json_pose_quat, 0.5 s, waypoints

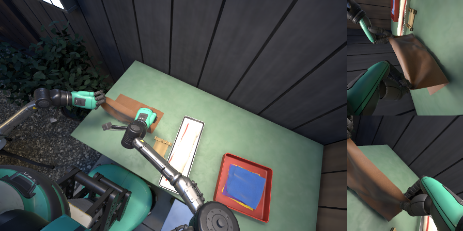R 453 -89 889, 14 3 -99, 96 25 14, 0, tips 14 41 125, 20 51 126, 3 47 126, -12 47 122, -27 49 110. L 452 155 891, 72 8 -69, -11 99 0, 0, tips 11 -43 124, 23 -46 124, 4 -51 127, -13 -47 122, -28 -48 109. Base. Camera 238 -305 1560, 41 15 -90, 45 -89 5
{"right": {"position": [0.453, -0.089, 0.889], "rotation": [0.046, 0.609, 0.790, 0.055], "gripper": 0.000, "thumb": [0.014, 0.041, 0.125], "index": [0.020, 0.051, 0.126], "middle": [0.003, 0.047, 0.126], "ring": [-0.012, 0.047, 0.122], "little": [-0.027, 0.049, 0.110]}, "left": {"position": [0.452, 0.155, 0.891], "rotation": [0.396, -0.050, 0.917, 0.020], "gripper": 0.000, "thumb": [0.011, -0.043, 0.124], "index": [0.023, -0.046, 0.124], "middle": [0.004, -0.051, 0.127], "ring": [-0.013, -0.047, 0.122], "little": [-0.028, -0.048, 0.109]}, "base": [0.000, 0.000, 0.000]}

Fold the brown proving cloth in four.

{"right": {"position": [0.502, -0.092, 0.865], "rotation": [-0.012, 0.610, 0.792, -0.020], "thumb": [0.018, 0.064, 0.115], "index": [0.019, 0.037, 0.120], "middle": [0.005, 0.041, 0.122]}, "left": {"position": [0.501, 0.151, 0.866], "rotation": [0.320, -0.071, 0.944, 0.021], "gripper": 0.001, "thumb": [0.017, -0.065, 0.115], "index": [0.019, -0.036, 0.120], "middle": [0.005, -0.041, 0.122]}}
